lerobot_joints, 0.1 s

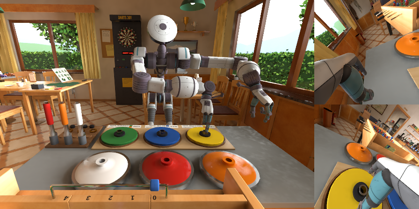R joints 104 -4 -96 93 -139 103 -65, 624 280 95, 0 0 -100, 94 -34 0, 85, tips 21 -14 152, 22 128 153, 8 54 93. L joints 94 87 -75 109 56 -56 54, 665 576 172, -1 0 -100, -94 -35 1, 35, tips 21 -20 153, 21 -96 155, 8 -54 93. Torso joints 406. Base. Camera 1502 -51 505, -96 1 -29, 1 100 1
{"right_j1.pos": 104.3, "right_j2.pos": -4.0, "right_j3.pos": -96.1, "right_j4.pos": 92.7, "right_j5.pos": -138.8, "right_j6.pos": 102.7, "right_j7.pos": -64.7, "right_grip.pos": 71, "right_thumb_x.pos": 21.1, "right_thumb_y.pos": -13.9, "right_thumb_z.pos": 151.7, "right_index_x.pos": 22.0, "right_index_y.pos": 128.1, "right_index_z.pos": 153.3, "right_middle_x.pos": 8.3, "right_middle_y.pos": 54.4, "right_middle_z.pos": 93.0, "left_j1.pos": 94.4, "left_j2.pos": 87.2, "left_j3.pos": -75.3, "left_j4.pos": 109.3, "left_j5.pos": 55.9, "left_j6.pos": -55.6, "left_j7.pos": 54.0, "left_grip.pos": 29, "left_thumb_x.pos": 21.2, "left_thumb_y.pos": -20.1, "left_thumb_z.pos": 153.2, "left_index_x.pos": 21.3, "left_index_y.pos": -96.1, "left_index_z.pos": 154.8, "left_middle_x.pos": 8.4, "left_middle_y.pos": -54.1, "left_middle_z.pos": 92.6, "t1.pos": 406.3, "forward.pos": 0.0, "left.pos": 0.0, "turn_left.pos": 0.0}

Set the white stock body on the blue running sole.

{"right_j1.pos": 104.7, "right_j2.pos": -3.7, "right_j3.pos": -95.9, "right_j4.pos": 93.2, "right_j5.pos": -138.5, "right_j6.pos": 103.0, "right_j7.pos": -64.8, "right_grip.pos": 67, "right_thumb_x.pos": 21.1, "right_thumb_y.pos": -6.9, "right_thumb_z.pos": 153.7, "right_index_x.pos": 21.0, "right_index_y.pos": 126.1, "right_index_z.pos": 154.3, "right_middle_x.pos": 8.3, "right_middle_y.pos": 54.4, "right_middle_z.pos": 92.9, "left_j1.pos": 94.3, "left_j2.pos": 86.7, "left_j3.pos": -75.2, "left_j4.pos": 109.4, "left_j5.pos": 55.7, "left_j6.pos": -55.8, "left_j7.pos": 54.1, "left_grip.pos": 29, "left_thumb_x.pos": 21.2, "left_thumb_y.pos": -19.7, "left_thumb_z.pos": 153.2, "left_index_x.pos": 21.3, "left_index_y.pos": -96.3, "left_index_z.pos": 154.8, "left_middle_x.pos": 8.4, "left_middle_y.pos": -54.1, "left_middle_z.pos": 92.7, "t1.pos": 406.3, "forward.pos": 0.0, "left.pos": 0.0, "turn_left.pos": 0.0}
